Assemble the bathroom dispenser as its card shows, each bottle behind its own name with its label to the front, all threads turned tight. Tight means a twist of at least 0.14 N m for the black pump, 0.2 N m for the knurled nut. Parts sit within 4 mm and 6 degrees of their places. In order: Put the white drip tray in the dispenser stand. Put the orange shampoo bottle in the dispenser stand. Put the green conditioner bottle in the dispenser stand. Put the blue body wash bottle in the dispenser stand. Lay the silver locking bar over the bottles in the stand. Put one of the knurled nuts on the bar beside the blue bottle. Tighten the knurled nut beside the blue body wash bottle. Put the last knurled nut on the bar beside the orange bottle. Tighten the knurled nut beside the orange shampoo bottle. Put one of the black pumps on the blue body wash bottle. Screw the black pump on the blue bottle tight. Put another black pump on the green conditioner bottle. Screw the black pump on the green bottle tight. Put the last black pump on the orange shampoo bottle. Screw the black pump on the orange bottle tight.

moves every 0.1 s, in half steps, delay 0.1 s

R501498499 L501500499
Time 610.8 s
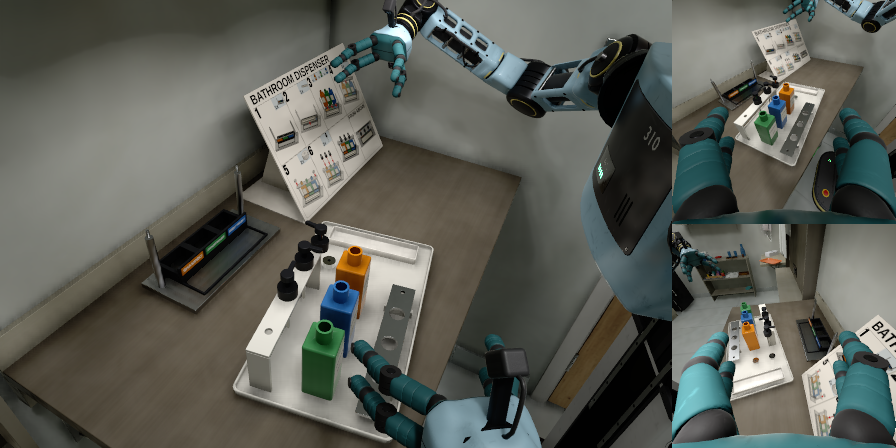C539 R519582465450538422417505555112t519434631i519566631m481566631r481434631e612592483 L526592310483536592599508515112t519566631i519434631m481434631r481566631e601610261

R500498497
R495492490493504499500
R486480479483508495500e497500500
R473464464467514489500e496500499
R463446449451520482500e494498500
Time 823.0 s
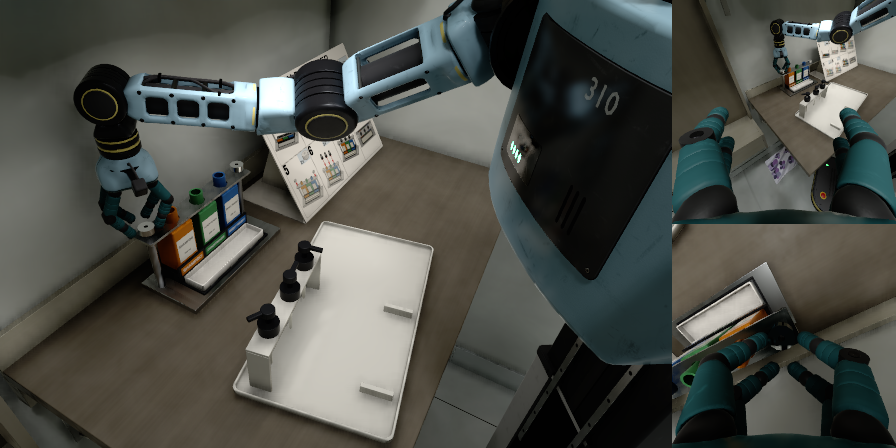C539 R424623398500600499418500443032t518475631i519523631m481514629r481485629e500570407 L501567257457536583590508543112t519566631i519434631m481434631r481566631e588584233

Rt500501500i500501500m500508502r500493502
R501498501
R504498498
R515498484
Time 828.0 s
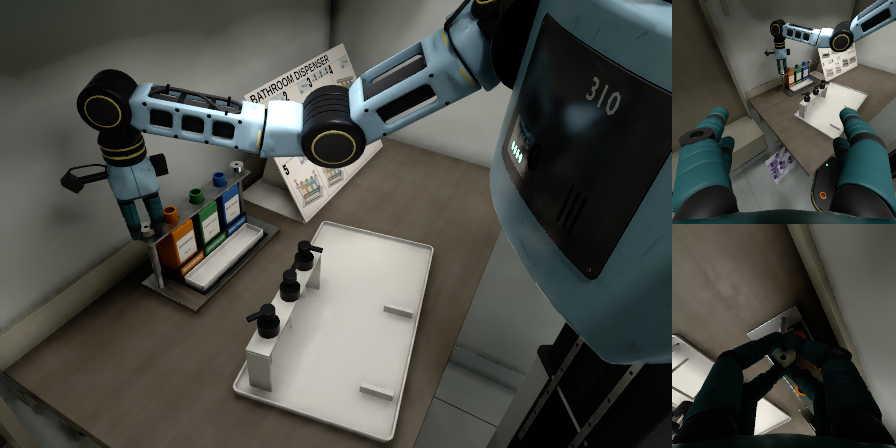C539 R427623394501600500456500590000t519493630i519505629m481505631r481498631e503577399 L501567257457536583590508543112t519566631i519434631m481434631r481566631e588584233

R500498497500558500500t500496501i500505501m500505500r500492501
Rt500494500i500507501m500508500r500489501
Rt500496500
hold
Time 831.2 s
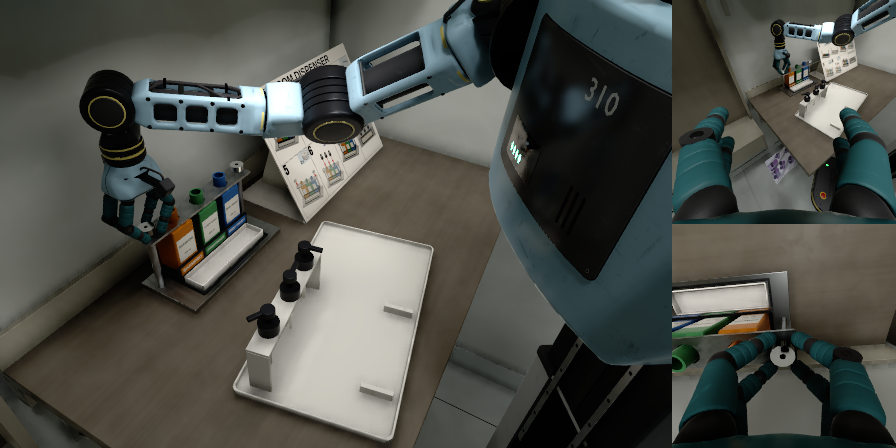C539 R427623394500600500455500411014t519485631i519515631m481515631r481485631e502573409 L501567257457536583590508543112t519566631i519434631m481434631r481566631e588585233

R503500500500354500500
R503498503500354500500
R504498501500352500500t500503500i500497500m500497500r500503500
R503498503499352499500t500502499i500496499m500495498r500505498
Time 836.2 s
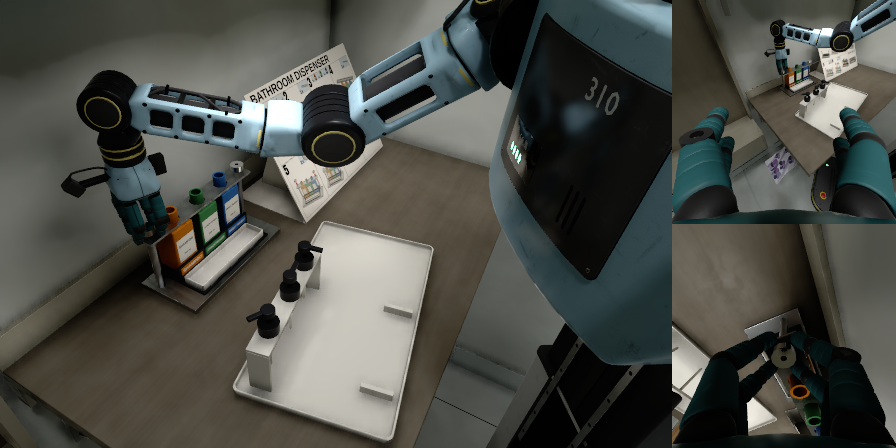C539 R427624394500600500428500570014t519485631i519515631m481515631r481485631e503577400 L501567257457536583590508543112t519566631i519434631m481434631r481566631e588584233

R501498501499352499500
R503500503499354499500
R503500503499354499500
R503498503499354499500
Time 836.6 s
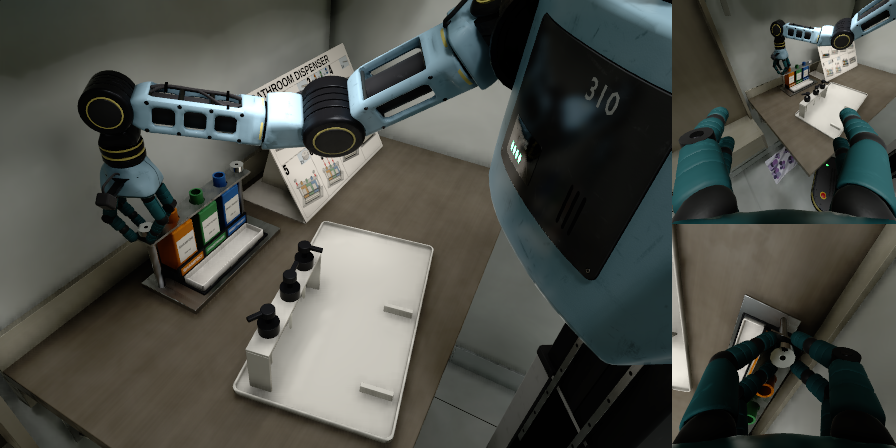C539 R427623394500600501400500494014t519485631i519515631m481515631r481485631e503575404 L501567257457536583590508543112t519566631i519434631m481434631r481566631e588584233

R501498501499352499500
R503500500499352499500
R501500501499352499500
R503498500499352499500
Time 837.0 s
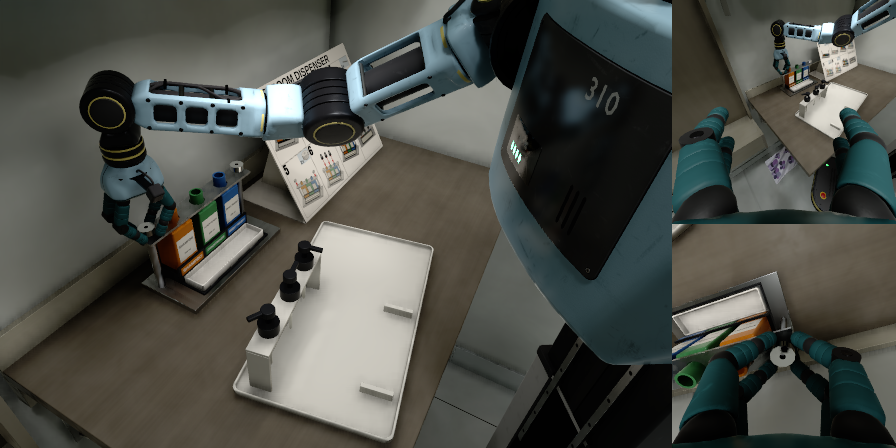C539 R427624394500600500438500422014t519485631i519515631m481515631r481485631e502573408 L501567257457536583590508543112t519566631i519434631m481434631r481566631e588584233

R503498503499354499500
R504498501500354500500
R503498503500354500500
R503498500500352500500t500501500i500499500m500499500r500502500
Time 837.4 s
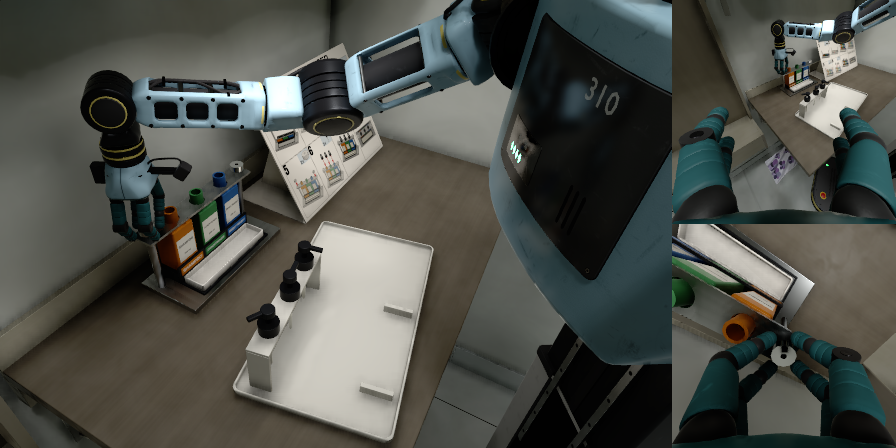C539 R427623394500600500516500401014t519485631i519515631m481515631r481485631e502571411 L501567257457536583590508543112t519566631i519434631m481434631r481566631e588584233

R501500501499352499500t500504499i500494498m500493498r500507498
R501500501499360499500t500505500i500495500m500495500r500505500
R503498503499398499500t500505500m500495500r500505500
R503498503t500504501i500502501m500496501r500504501
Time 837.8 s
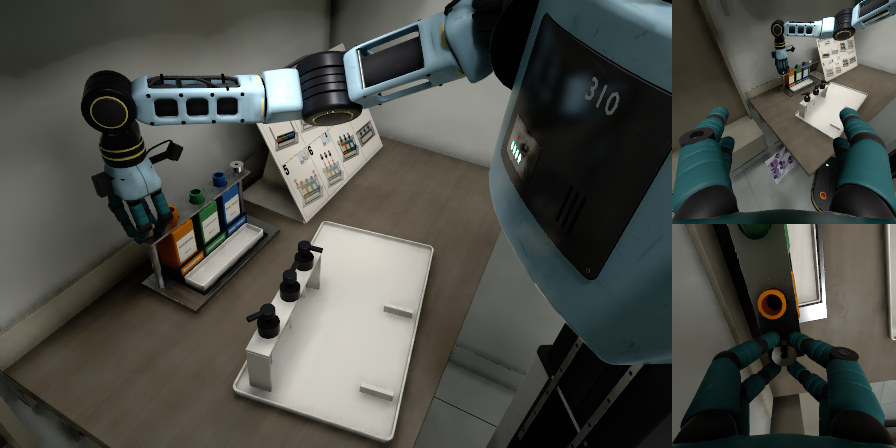C539 R427623394500600500582500443006t519489631i519512631m481511631r481489631e501569413 L501567257457536583590508543112t519566631i519434631m481434631r481566631e588584233

Rt500505500m500496500r500505500
R503500500500502500500t500505500m500495500r500505500
R503500500501544501500t500504498i500493498m500495498r500505498
R503500500501590501500t500506497i500486496m500490496r500510496
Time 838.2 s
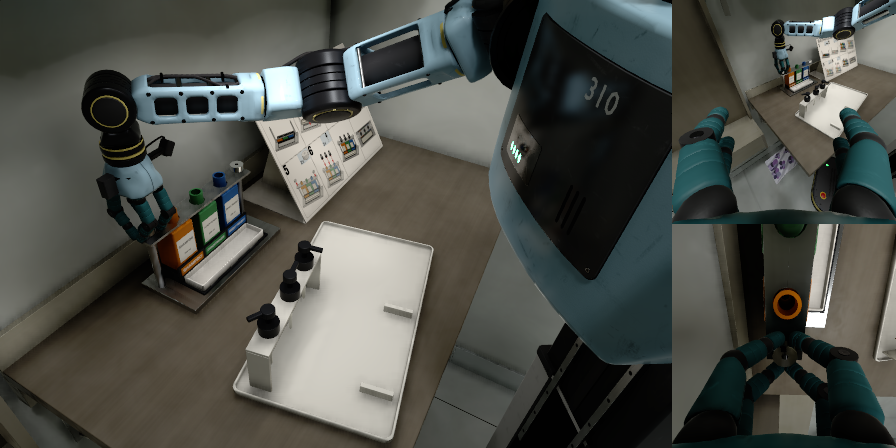C539 R427623394500600500589500455003t519494631i519513631m481507632r481493632e501568414 L501567257457536583590508543112t519566631i519434631m481434631r481566631e588584233

R503498500500624503500i500489497m500492496r500508496
R503498500499640501500i500491497m500491496r500509496
R503498500500646500500t500506497i500491496m500489495r500510495
R501500499500648500500t500507497i500490496m500488495r500511495
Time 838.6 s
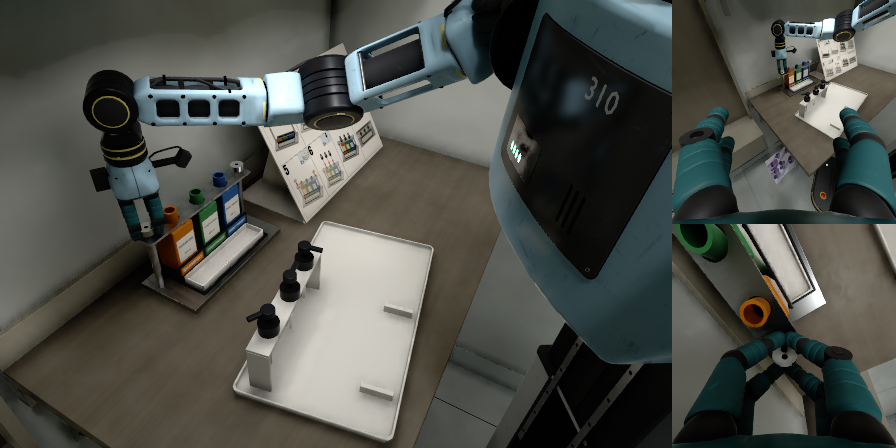C539 R427623394500600500542500409000t519495631i519507630m481507631r481495631e502570413 L501567257457536583590508543112t519566631i519434631m481434631r481566631e588584233

R501500499500648500500i500489495m500487494r500512494
R501498499500648500500t500508496i500488494m500487493
R501498501500648500500
R501498501501648501500i500489495
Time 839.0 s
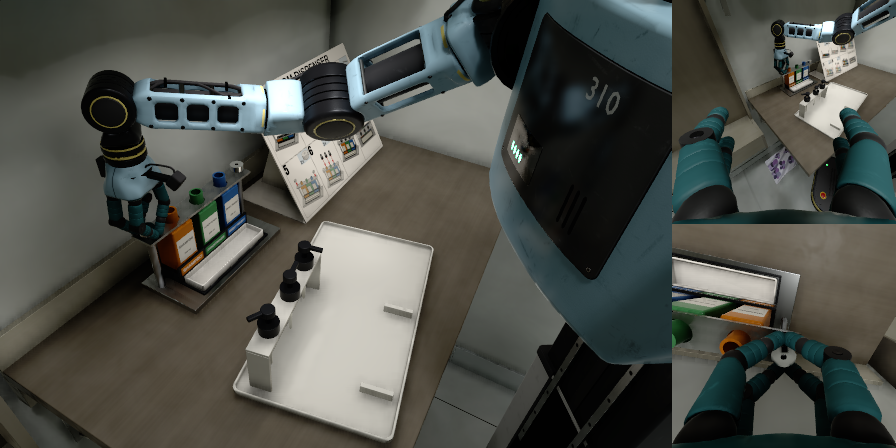C539 R427624394500600500461500408000t519495631i519506630m481506631r481495631e502572410 L501567257457536583590508543112t519566631i519434631m481434631r481566631e588584233

R500498500501648501500
R500498500501648501500m500487494r500513494
R500500500500648500500
R503500500500648500500
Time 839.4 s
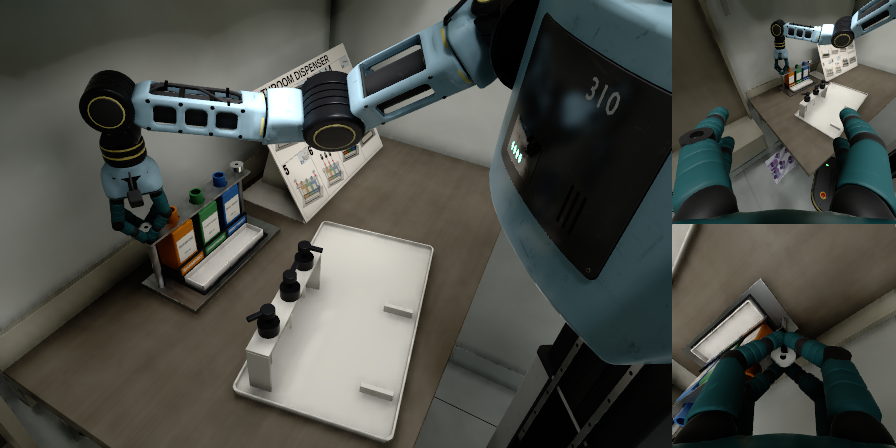C539 R427624394500600500405500467000t519495630i519506630m481506631r481495631e502574406 L501567257457536583590508543112t519566631i519434631m481434631r481566631e588584233

R503500500501648501500
R503498500501648501500e502508480
R503498500501648501500
R503498500501646501500
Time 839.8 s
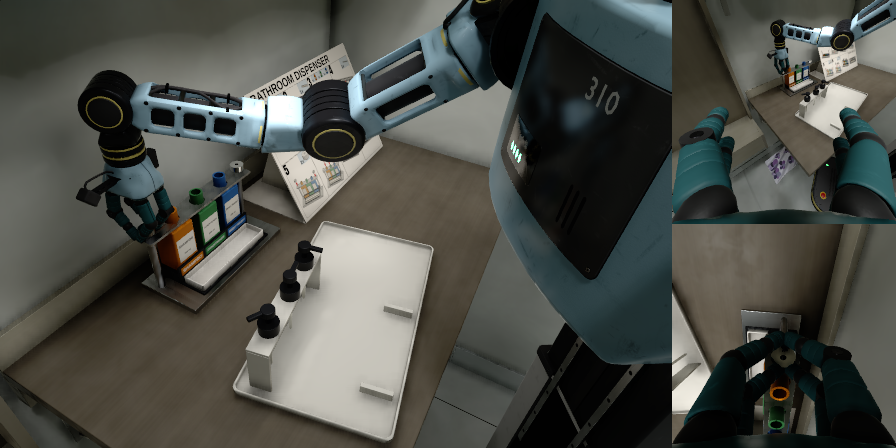C539 R427624394500600500412500548000t519495630i519506630m481506631r481495631e503576402 L501567257457536583590508543112t519566631i519434631m481434631r481566631e588584233

R501500499501646501500
R501500499501640501500r500512494
R501500499500602500500t499504498i500493497m500492496r500507496
Rt499497500i500501500m500500499r500498499
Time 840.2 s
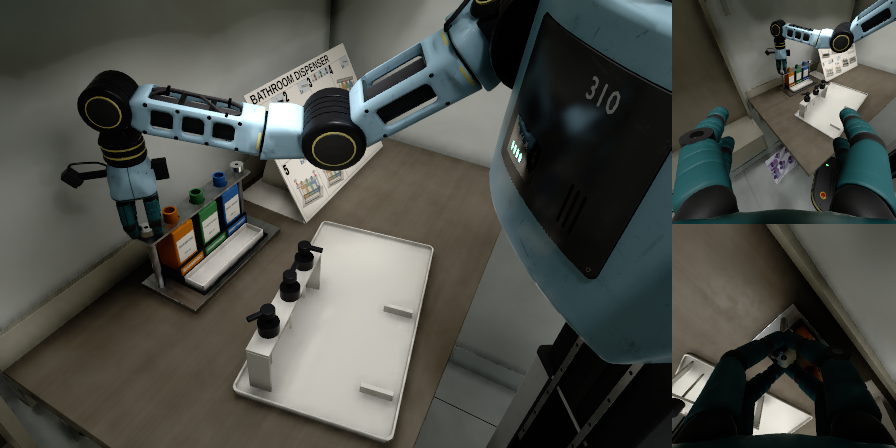C539 R427624394500600500474500597000t519495630i519506630m481506631r481495631e503577398 L501567257457536583590508543112t519566631i519434631m481434631r481566631e588584233

R500498500500522500500t499492501i500507501m500506500r500492500
Rm500506500
Ri500506501m500506500r500493501
Rt500498500i500503500m500504500r500494501
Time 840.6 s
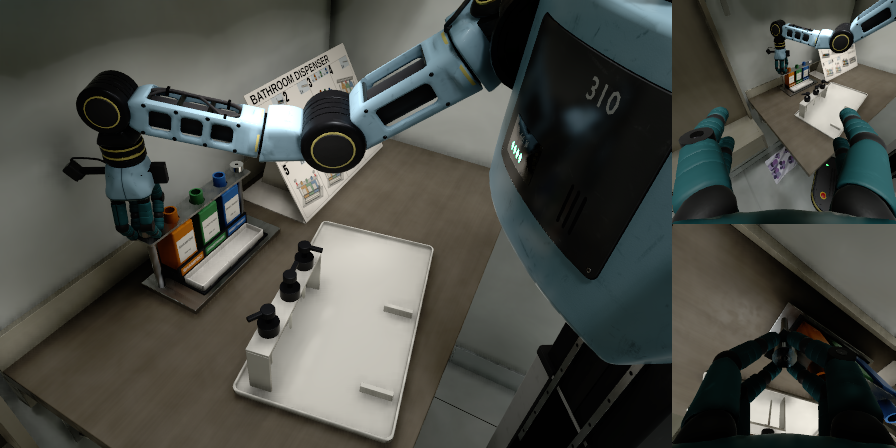C539 R427624394500600500490500600008t518488631i519512631m481511631r481489631e503577397 L501567257457536583590508543112t519566631i519434631m481434631r481566631e588584233

Rm500502500r500498500
hold
hold
R504500501500454500500t500498500i500502500m500501500r500499500
R503500500500408500500
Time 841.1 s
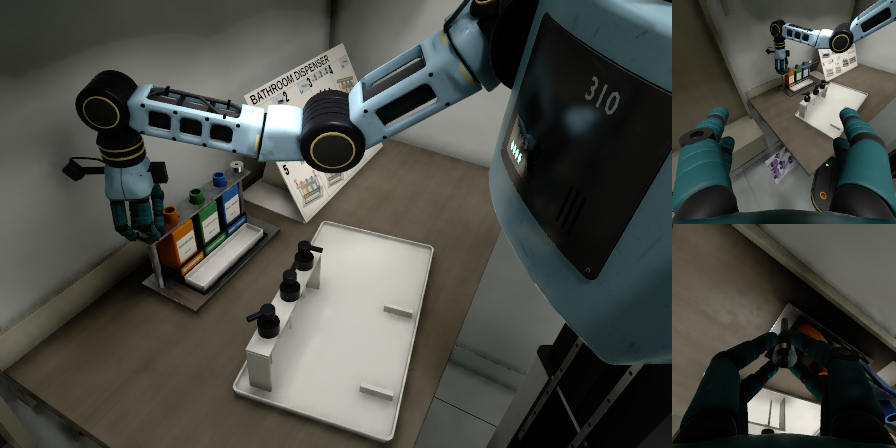C539 R427624394500600500490500600011t518487631i519514631m481514631r481486631e503577397 L501567257457536583590508543112t519566631i519434631m481434631r481566631e588584233

R501500501500372500500i500501500
R501498501500358500500
R503498503499354499500
R503498503499352499500
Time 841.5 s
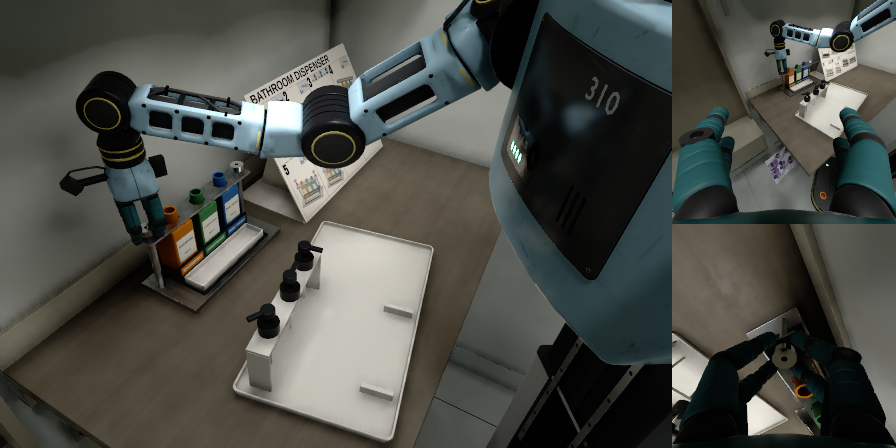C539 R427624394500600501436500577014t518485631i519515631m481515631r481485631e503577400 L501567257457536583590508543112t519566631i519434631m481434631r481566631e588584233

R503500503499352499500
R503500503497352500500
R501498501497354500500
R501498501499354499500
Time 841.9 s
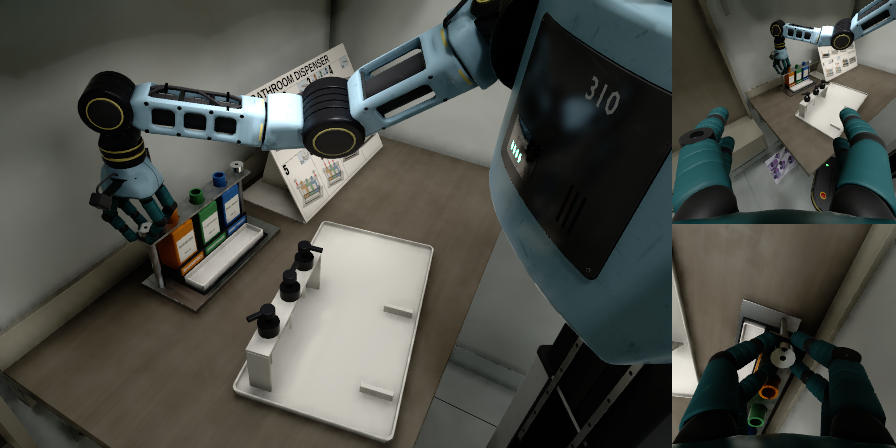C539 R427624394500600501400500504014t518485631i519515631m481515631r481485631e503575404 L501567257457536583590508543112t519566631i519434631m481434631r481566631e588584233

R503498503499354499500
R503500503499352499500
R503500503500352500500
R503498500500352500500
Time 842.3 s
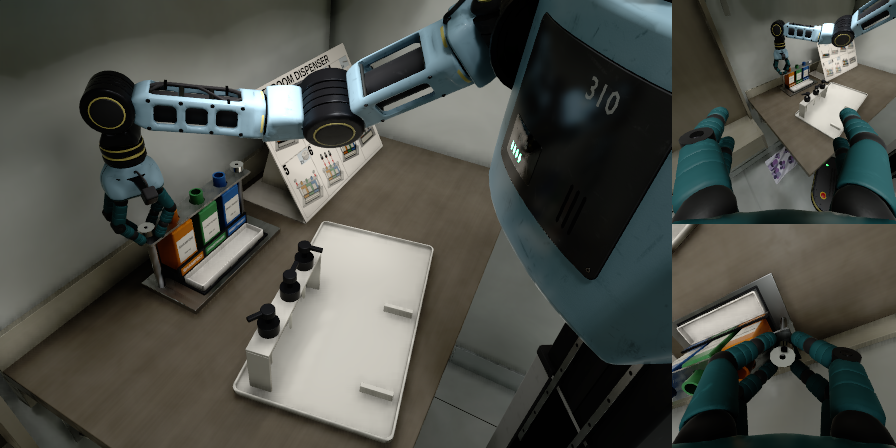C539 R427624394500600500430500429014t518485631i519515631m481515631r481485631e502573408 L501567257457536583590508543112t519566631i519434631m481434631r481566631e588584233

R503498500500352500500
R503498500499352499500
R503500503499354499500
R501498501499354499500t500501500i500499500m500499500r500501500
